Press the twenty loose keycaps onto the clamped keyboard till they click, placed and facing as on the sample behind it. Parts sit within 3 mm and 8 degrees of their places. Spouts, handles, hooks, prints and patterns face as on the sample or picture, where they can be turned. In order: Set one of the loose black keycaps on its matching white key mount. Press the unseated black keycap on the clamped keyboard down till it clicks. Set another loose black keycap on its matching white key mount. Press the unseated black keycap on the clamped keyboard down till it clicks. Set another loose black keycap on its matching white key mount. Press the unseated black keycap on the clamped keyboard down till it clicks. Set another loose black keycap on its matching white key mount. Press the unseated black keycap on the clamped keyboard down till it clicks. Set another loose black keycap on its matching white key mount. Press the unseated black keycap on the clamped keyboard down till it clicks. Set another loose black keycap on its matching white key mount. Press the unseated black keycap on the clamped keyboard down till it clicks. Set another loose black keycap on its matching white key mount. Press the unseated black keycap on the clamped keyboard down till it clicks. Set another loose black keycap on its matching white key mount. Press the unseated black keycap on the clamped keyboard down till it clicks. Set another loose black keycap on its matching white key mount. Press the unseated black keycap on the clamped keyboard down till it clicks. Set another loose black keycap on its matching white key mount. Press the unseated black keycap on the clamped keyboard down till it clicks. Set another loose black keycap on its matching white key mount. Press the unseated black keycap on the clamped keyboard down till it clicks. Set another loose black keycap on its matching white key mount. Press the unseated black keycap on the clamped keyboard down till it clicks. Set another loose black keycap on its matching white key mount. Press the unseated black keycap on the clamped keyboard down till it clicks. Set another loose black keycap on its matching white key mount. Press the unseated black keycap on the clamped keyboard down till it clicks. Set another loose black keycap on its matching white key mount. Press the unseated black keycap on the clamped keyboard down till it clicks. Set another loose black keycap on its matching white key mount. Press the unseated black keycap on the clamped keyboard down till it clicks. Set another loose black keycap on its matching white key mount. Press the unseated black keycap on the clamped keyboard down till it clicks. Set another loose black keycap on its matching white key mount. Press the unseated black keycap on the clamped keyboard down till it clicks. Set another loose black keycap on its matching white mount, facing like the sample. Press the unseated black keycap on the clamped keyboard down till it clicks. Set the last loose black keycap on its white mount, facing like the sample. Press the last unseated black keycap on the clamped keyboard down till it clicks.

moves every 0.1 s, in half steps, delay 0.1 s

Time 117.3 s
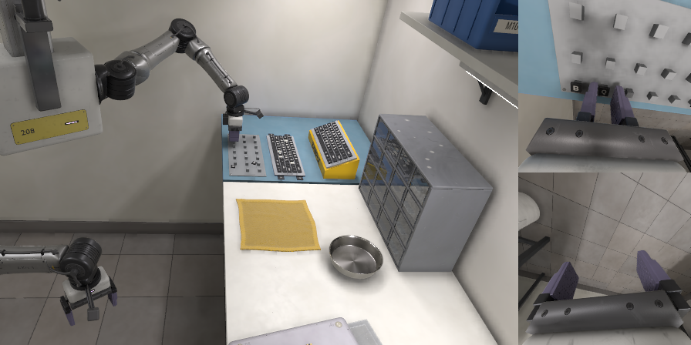C534 R418724418500600500421500439094e337684427 L496703615500600500509500400024e438616655

L500506500
hold
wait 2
L500500500500500500476
hold
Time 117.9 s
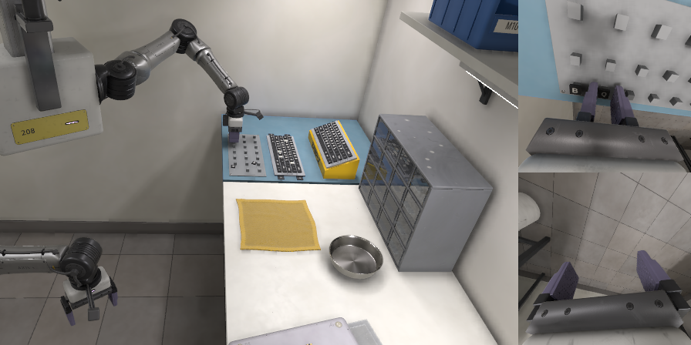C534 R418724418500600500421500439094e337684427 L496703615500600500509500400024e438616655

hold
hold
hold
hold
L500498500
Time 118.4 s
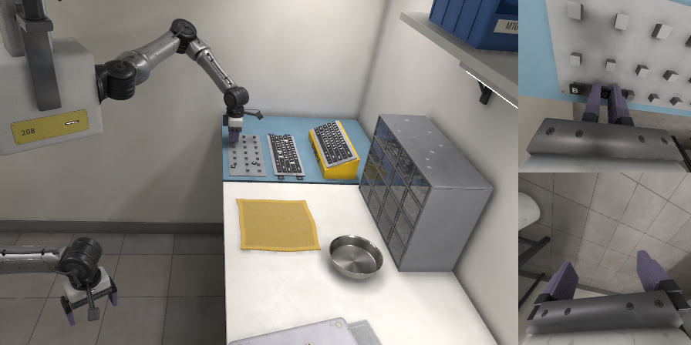C534 R418724418500600500421500439094e337684427 L496703615500600500509500400015e438616655

L500490500
L504482501
L524480505
L548484508
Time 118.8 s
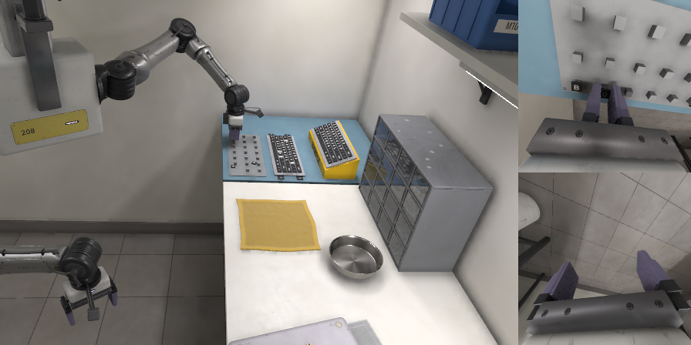C534 R418724418500600500421500439094e337684427 L498700616500600500509500400015e438615655

L574490510
L592494514
L598496514e556530473
L598498515
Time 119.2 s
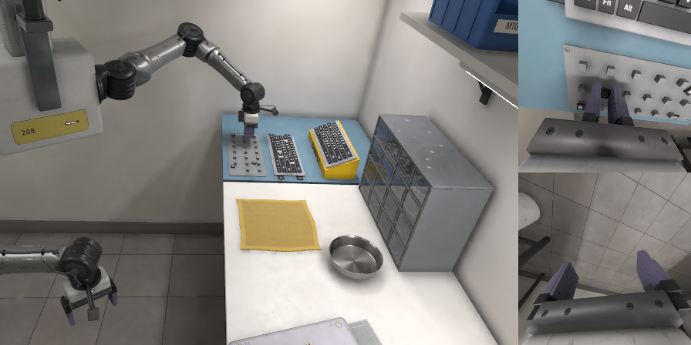C534 R418724418500600500421500439094e337684427 L516699618499600500509500400015e449620650

L598500515
L600502516
L600502516
L596504515
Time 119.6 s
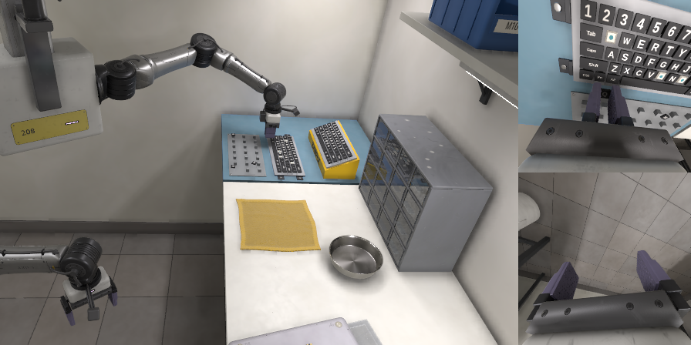C534 R418724418500600500421500439094e337684427 L538699622499600500509500400015e463626640

L576512511
L552518508
L525520506
L508518502
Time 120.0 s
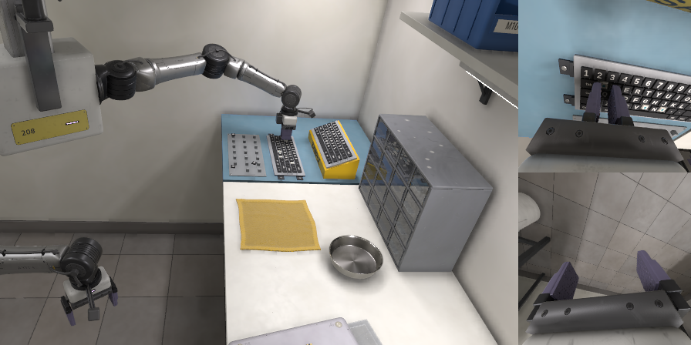C534 R418724418500600500421500439094e337684427 L550702623500600500509500400015e473630631

L501512502
L500508500
hold
hold
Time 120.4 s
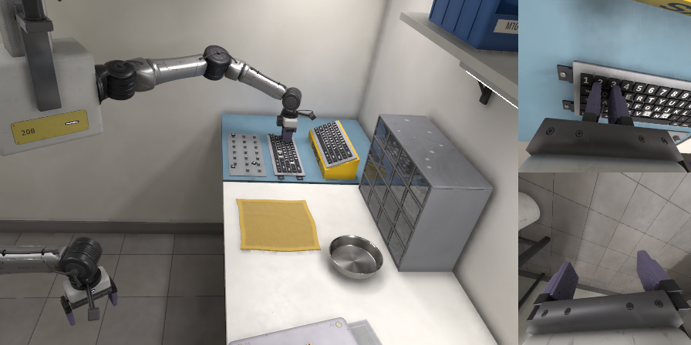C534 R418724418500600500421500439094e337684427 L550703624500600500509500400015e473631630

hold
L500502500500500500510
L500502500500500500509
hold
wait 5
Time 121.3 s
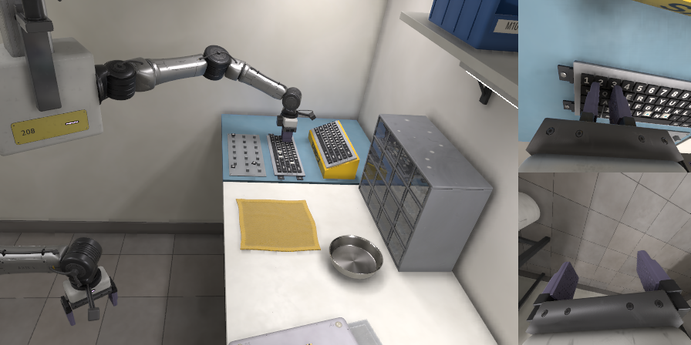C534 R418724419500600500421500439094e337684427 L550703624500600500509500400024e473631630

L500498500502500501500
L498490506508500500500
L499488516510500501500
L499496525
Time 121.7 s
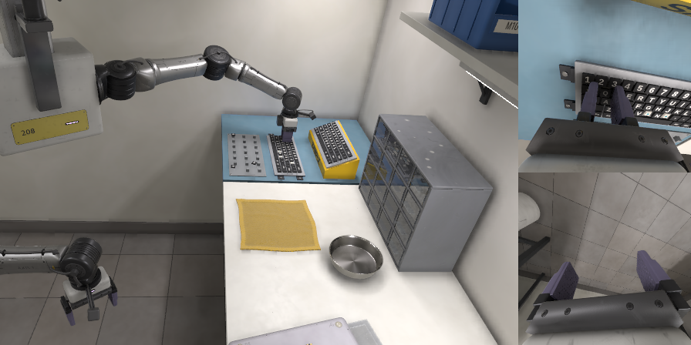C534 R418724418500600500421500439094e337684427 L550702626499600505509505401024e473630631

L497506522
L498512512
L499518502
L501528498
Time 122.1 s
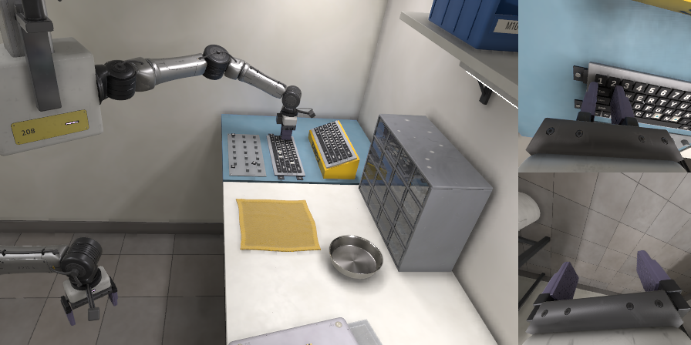C534 R418724418500600500421500439094e337684427 L550703629499600505509505401024e473630631

L501534498
hold
hold
hold
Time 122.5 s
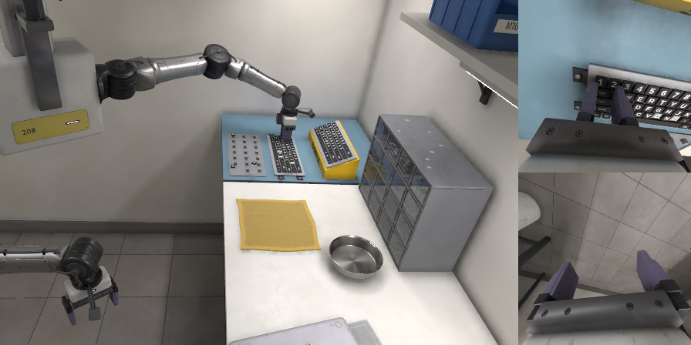C534 R418724419500600500421500439094e337684427 L550703629500600502509502400024e473630631

hold
L499512497502500501500
L495492496496500499500
L476480495
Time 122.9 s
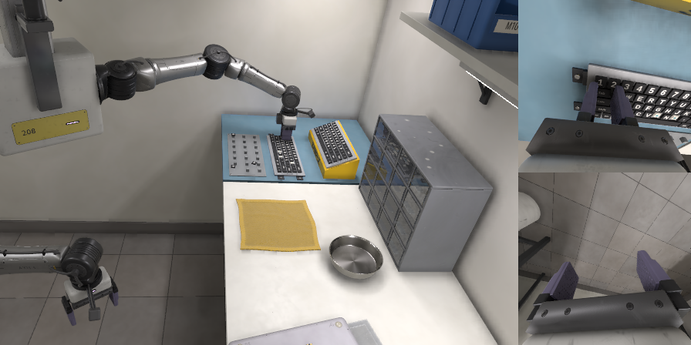C534 R418724418500600500421500439094e337685427 L549702628500600499509499400024e472630632

L453476498e456482547
L429482499
L409492497
L399498496
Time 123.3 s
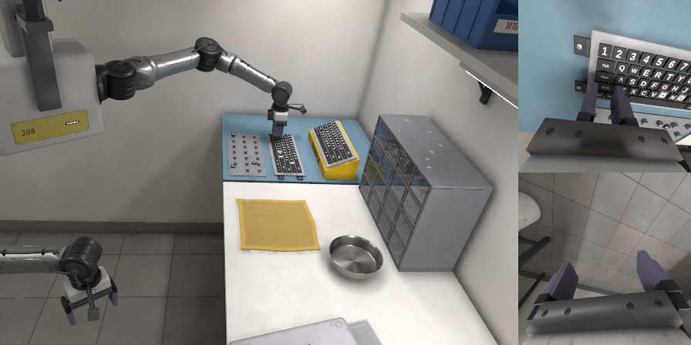C534 R418724418500600500421500439094e337684427 L535699628501600501509501400024e460625643

L399500494
L399500494
L399500494
L399504496
